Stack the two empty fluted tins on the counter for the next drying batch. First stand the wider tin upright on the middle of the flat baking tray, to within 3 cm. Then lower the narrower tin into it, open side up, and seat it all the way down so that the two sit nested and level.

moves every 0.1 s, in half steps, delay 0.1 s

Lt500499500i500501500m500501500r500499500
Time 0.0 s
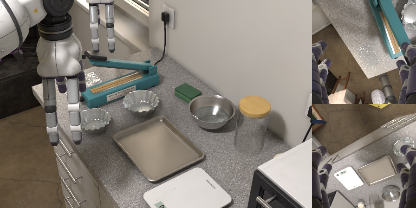C536 R435680483500600500492500600202t529383735i529616735m471616735r471384735e346617407 L444695628500600500509500400202t529617735i529383734m471383734r471617734e352610702

R497500491 L497502506498500498500t500488500i500512500m500512500r500488500
R491500480 L492506511493500491500i500512500m500512500r500488500
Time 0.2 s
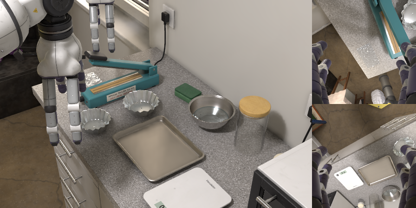C536 R435680482500600500492500600202t529383735i529616735m471616735r471384735e346617407 L444695629501600500509500400202t529614735i529386735m471386735r471614735e351610703

R484500469 L487510520488500484500t500489500i500511500m500511500r500489500
R481498465 L484514528483502479500t500494500i500511500m500511500r500489500
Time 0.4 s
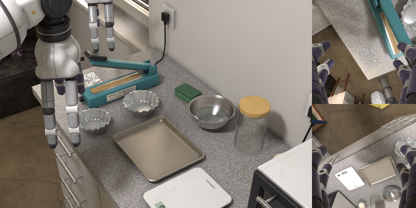C536 R433680479501600500492500600202t529383735i529616735m471616735r471384735e345617404 L443696630506600496509495400184t529605735i529396735m471396735r471604735e347615709

R482498461e479496464 L485518530481504479500t500495500i500511500m500511500r500489500
R483500463e480496469 L490518525483504481500t500495500i500511500m500511500r500489500
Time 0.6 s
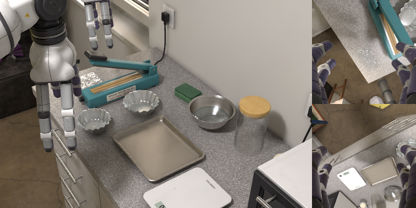C536 R431680475501600500492500600202t529383735i529616735m471616735r471384735e343617399 L442698633514598489507488401173t529601735i529403735m471403735r471597735e341626719

R483500467e484498475 L493516521484504485500t500493500i500510500m500510500r500490500
R485500467e487500478 L496516516486504488500t500492500i500504500m500504500r500496500
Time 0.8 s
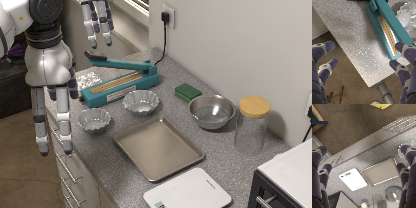C536 R430680472501600500492500600202t529383735i529616735m471616735r471384735e340617396 L441700635520596482504481402163t529597735i529409735m471409735r471591735e337637727

R488500474 L498516516488506488500t500492500i500504500m500504500r500496500
R492498483 L500514514491506491500t500498500i500501500m500501500r500499500e485570532
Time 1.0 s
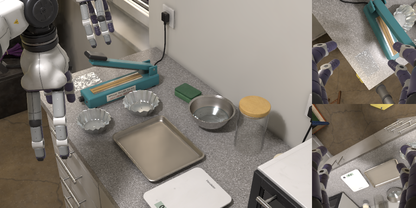C536 R428680469501600500492500600202t529383735i529616735m471616735r471384735e339617393 L441701636524594476501475403155t529592735i529411735m471411735r471589735e335649733

R494500487 L502512512493506493500t500495501i500515501m500515501r500485501e481546521
L503510509493506493500t500497500i500502500m500502500r500498500e481540517
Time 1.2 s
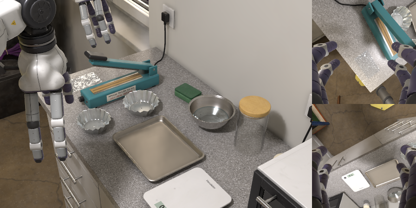C536 R427680467501600500492500600202t529383735i529616735m471616735r471384735e338617392 L442702637527592472497472404152t529591735i529414735m471414735r471586735e333656736

R498500498 L507510507491508493500t500495500i500506500m500506500r500494500e479540517
L515510506487510490500t500499499i500494499m500494499r500506499e472524512
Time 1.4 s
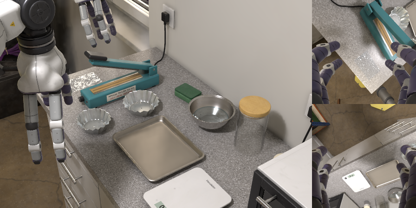C536 R427680467501600500492500600202t529383735i529616735m471616735r471384735e338617392 L442703638529590468494468405144t529587735i529417735m471417735r471583735e331660738

L526508504485516490500e488536510
L541500494483522489500e521560509
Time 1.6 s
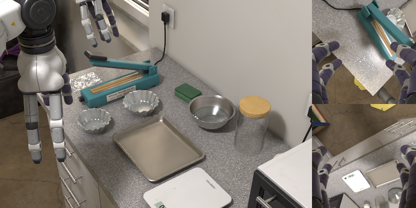C536 R427680467500600500492500600202t529383735i529616735m471616735r471384735e338617392 L445704638530587461487464408146t529587735i529415735m471415735r471585735e329664739

L553496486485524490500e550570504
L549492481491520493500
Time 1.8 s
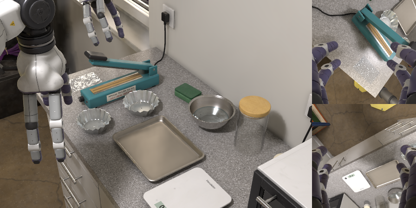C536 R427680467500600500492500600202t529383735i529616735m471616735r471384735e338617392 L450703636529583453477459412148t529587735i529414734m471414734r471586734e334671739

L536488477497514495500
L531486480498510498500
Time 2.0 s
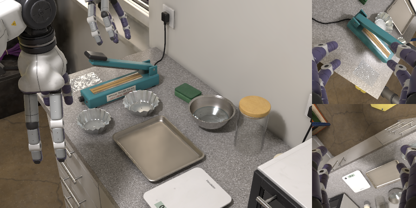C536 R427680467500600500492500600202t529383735i529616735m471616735r471384735e338617392 L454702634528582450471457415148t529587735i529414734m471414734r471586734e341678739

L533490483498510498500
L533488481500510500500e613614460
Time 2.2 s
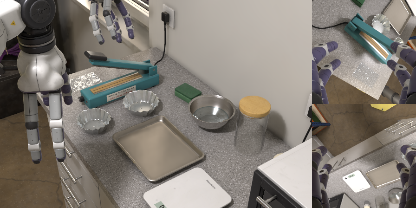C536 R427680467500600500492500600202t529383735i529616735m471616735r471384735e338617392 L458700632526581448467457416148t529587735i529414734m471414734r471586734e350687736

L532488476502510500500e613598450
L532484473502512500500e605574445
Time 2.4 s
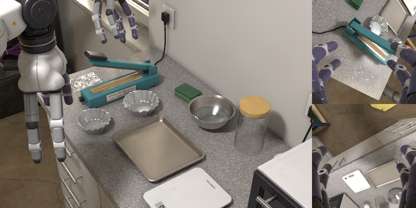C536 R427680467500600499492501600202t529383735i529616735m471616735r471384735e338617392 L461699630525581446464456418148t529587735i529414734m471414734r471586734e361697732

L537484467504514501500
L546480460506514501500
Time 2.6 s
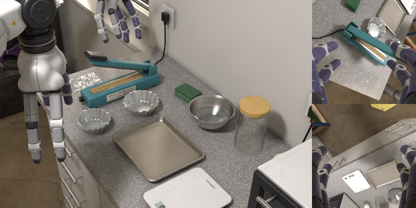C536 R427680467500600499492501600202t529383735i529616735m471616735r471384735e338617392 L464697627522581445459456420148t529587735i529414734m471414734r471586734e371704726

L550480453506516501500
L555476446510518501500
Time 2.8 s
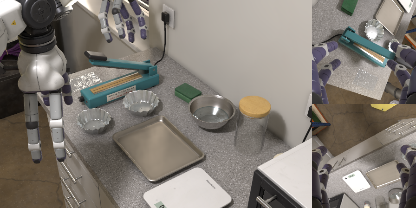C536 R427680467500600499492501600202t529383735i529616735m471616735r471384735e338617392 L469695622518581445454457422148t529587735i529414734m471414734r471586734e383707717

L560476436512520502500
L562478422516522502500
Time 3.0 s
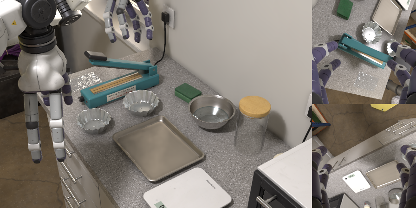C536 R427680467500600499492501600202t529383735i529616735m471616735r471384735e338617393 L475692616513583446448459425148t529587735i529414734m471414734r471586734e396707706

L557486416520520503500
L550496410524520502500e587446392
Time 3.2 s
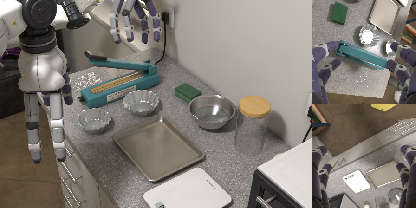C536 R427680467500600499492501600202t529383735i529616735m471616735r471384735e339617393 L481691607506586450443462427148t529587735i529414734m471414734r471586734e408704693

L540512407528518500500e561428416
Re499502496 L528530405533516499500e545424430
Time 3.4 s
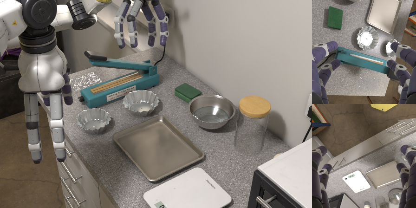C536 R427680467500600499492501600202t529383735i529616735m471616735r471384735e339617393 L485692598501591458437468429148t529587735i529414734m471414734r471586734e415697683

Re499502496 L516548407535512497500e536438439
L503566415535510497500e524456449
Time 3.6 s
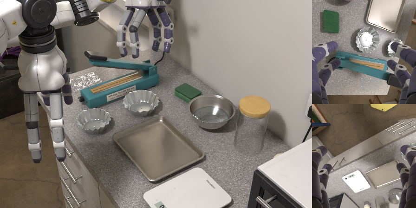C536 R427680467500600499492501600202t529383735i529616735m471616735r471384735e339617392 L487697589498595470433476429148t529587735i529414734m471414734r471586734e419690675

L491578426533508497500e513456466
L481582436529506496500e508452477
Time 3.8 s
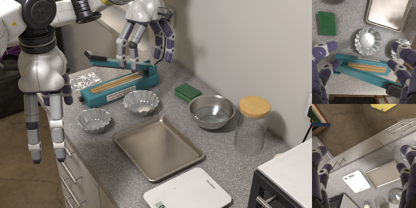C536 R427681467500600500492500600202t529383735i529616735m471616735r471384735e338618392 L486706581497598483431486429148t529587735i529414734m471414734r471586734e421685670

L477574450525504496500e500452490
L477564462517502494500e499460494
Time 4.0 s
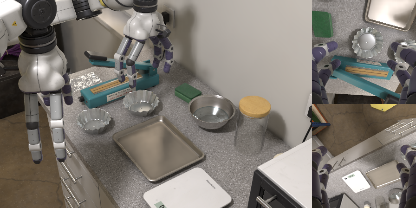C536 R427680467500600500492500600202t529383735i529616735m471616735r471384735e338617392 L484713576498600494429494430148t529587735i529414734m471414734r471586734e422679667

L481550477511500496500e496470501
L488532488504500499500e495476503
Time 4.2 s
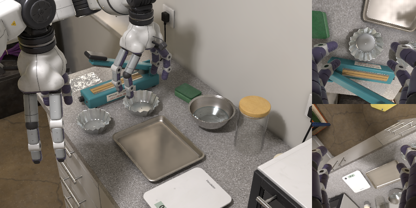C536 R427680467500600500492500600202t529383735i529616735m471616735r471384735e338617392 L482719573500600500429500430148t529587735i529414734m471414734r471586734e422676666

L494514497500500500500e495488507
L498504500
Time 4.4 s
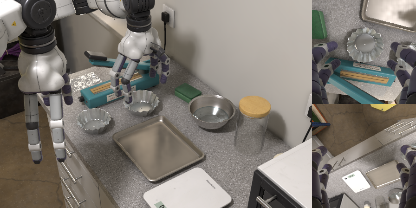C536 R427680467500600500492500600202t529383735i529616735m471616735r471384735e338617392 L482721573500600501429501430148t529587735i529414734m471414734r471586734e422674666

hold
hold
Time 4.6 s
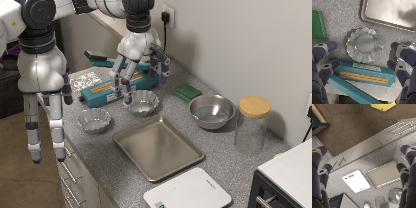C536 R427680467500600500492500600202t529383735i529616735m471616735r471384735e338617392 L482721573500600500429500430148t529587735i529414734m471414734r471586734e421674667

L500508500e497498506
L498518498e495494509
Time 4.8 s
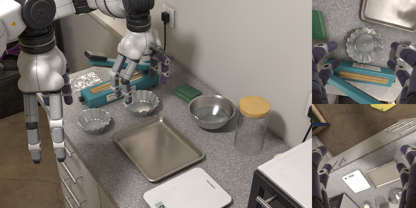C536 R427680467500600500492500600202t529383735i529616735m471616735r471384735e338617392 L482722573500600500429500430148t529587735i529414734m471414734r471586734e421674667

L498534498e495492509
L499544496e494500513
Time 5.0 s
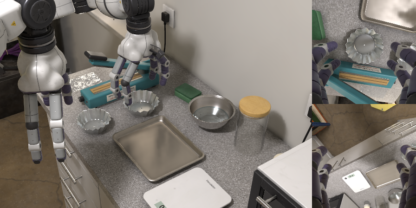C536 R427680467500600500492500600202t529383735i529616735m471616735r471384735e338617392 L481725572500600500429500430148t529587735i529414734m471414734r471586734e421673668

L500544498
L500538500
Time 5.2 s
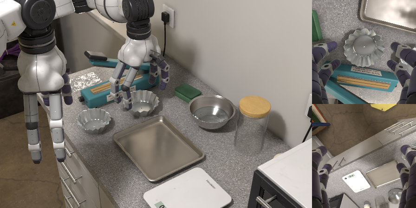C536 R427680467500600500492500600202t529383735i529616735m471616735r471384735e338617392 L481730572500600500429500430148t529587735i529414734m471414734r471586734e421674669

L500534500
L500526500t500494500i500505500m500505500r500495500
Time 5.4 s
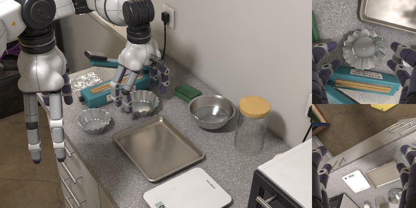C536 R427680467500600500492500600202t529383735i529616735m471616735r471384735e338617392 L481733572500600500429500430148t529587735i529414734m471414734r471586734e421675669

L500516500i500505501m500505501r500495501
L500510500i500505500m500505500r500495500
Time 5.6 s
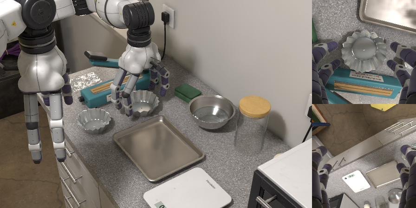C536 R427680467500600500492500600202t529383735i529616735m471616735r471384735e338617392 L481735572500600500429500430141t529583735i529417735m471417735r471583735e421676670

hold
hold
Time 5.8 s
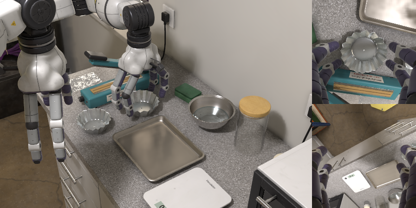C536 R427680467500600500492500600202t529383735i529616735m471616735r471384735e338617392 L481736572500600500429500430137t529581734i529419735m471419735r471581735e421677670

Li500503500m500503500r500497500
Li500499500m500499500r500501500
Li500505500m500505500r500495500
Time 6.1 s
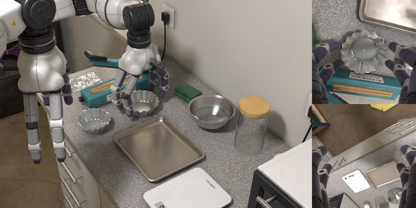C536 R427680467500600500492500600202t529383735i529616735m471616735r471384735e338617392 L481736572500600500429500430136t529581734i529420735m471420735r471580735e421677670

Li500502500m500502500r500498500
Lt500496500i500507500m500507500r500493500
L500498500t500492500i500510500m500510500r500490500
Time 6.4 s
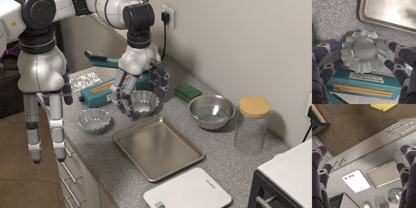C536 R427680467500600500492500600202t529383735i529616735m471616735r471384735e338617392 L481736572500600500429500430132t529581734i529423735m471422734r471578734e421677670

Lt500495500i500507500m500507500r500493500
Lt500495500i500508500m500509500r500490500
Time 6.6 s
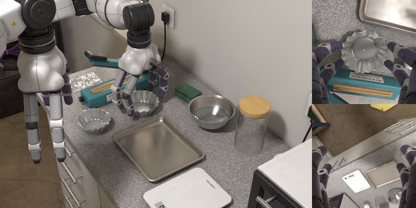C536 R427680467500600500492500600202t529383735i529616735m471616735r471384735e338617392 L481736572500600500429500430126t529577734i529425734m471425734r471577734e421677670

Lt500496500
hold
L500498500
L500488498
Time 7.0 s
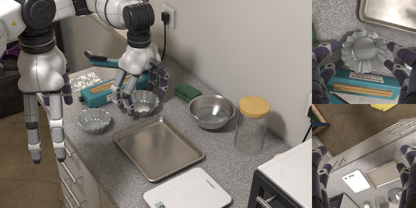C536 R427680467500600500492500600202t529383735i529616735m471616735r471384735e338617392 L481736572500600500429500430126t529577734i529426735m471425734r471577734e421677670

L501474494
L506452477
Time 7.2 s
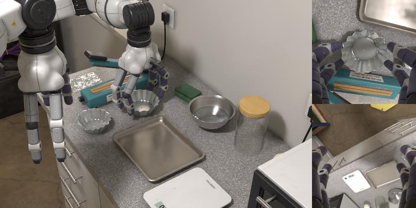C536 R427680467500600500492500600202t529383735i529616735m471616735r471384735e338617392 L482733572500600500429500430126t529577734i529426735m471425734r471577734e421676669

L511438453
L519442426
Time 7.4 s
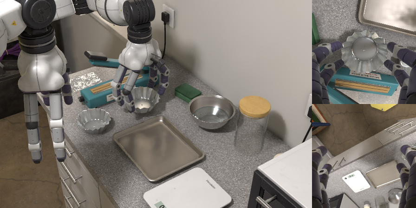C536 R427680467500600500492500600202t529383735i529616735m471616735r471384735e338617392 L483727567500600499429499430126t529577734i529426735m471425734r471576734e422673664

L524456409e522450408
L527472401e517442403
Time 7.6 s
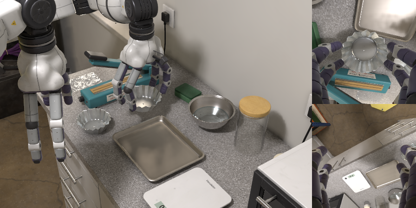C536 R427680467500600500492500600202t529383735i529616735m471616735r471384735e338617392 L485722558499600500429499430126t529577734i529426735m471425734r471576734e425668655

L528480395e518456395
L526490395e518480397
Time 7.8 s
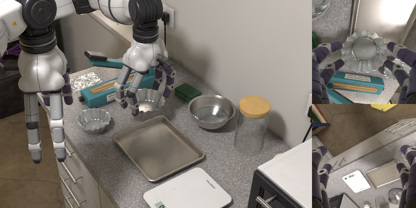C536 R427680467500600500492500600202t529383735i529616735m471616735r471384735e339617392 L488720547498600500429499430126t529577734i529426735m471425734r471576734e427663643

L528500393e513490399
L528508397
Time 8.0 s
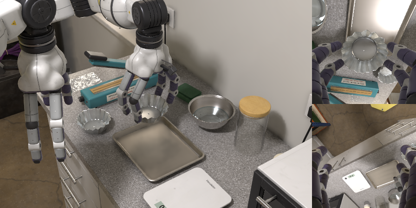C536 R427680467500600499492501600202t529383735i529616735m471616735r471384735e339617392 L491719536498600500429499430126t529577734i529426735m471425734r471576734e429662631

L525512403
L520516418
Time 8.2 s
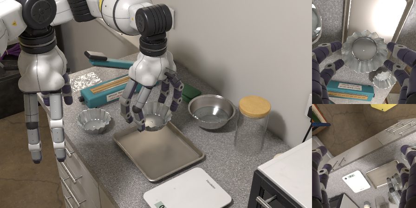C536 R427680467500600499492501600202t529383735i529616735m471616735r471384735e339617392 L493720526497600500429498430126t529577734i529426735m471425734r471576734e429662620

L517520438
L512520461
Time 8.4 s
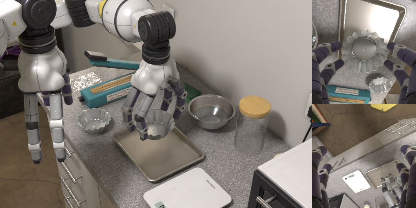C536 R427680467500600500492500600202t529383735i529616735m471616735r471384735e339617392 L495722519498600501429499430126t529577734i529426735m471425734r471576734e429663612

L507518479
hold
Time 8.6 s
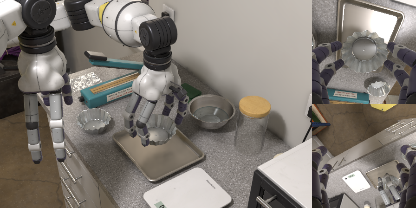C536 R427680467500600500492500600202t529383735i529616735m471616735r471384735e338617392 L496724517498600501429499430126t529577734i529426735m471425734r471576734e429664610

hold
hold
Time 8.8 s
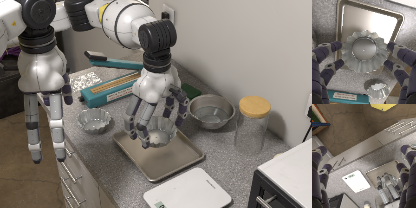C536 R427680467500600500492500600202t529383735i529616735m471616735r471384735e338617392 L496724516499600501429500430126t529577734i529426735m471425734r471576734e430664610

L500500500
L500502500
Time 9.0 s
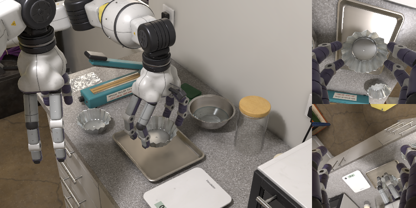C536 R427680467500600500492500600202t529383735i529616735m471616735r471384735e338617392 L496724516500600500429500430126t529577734i529426735m471425734r471576734e430664611

L500510500
L500520500
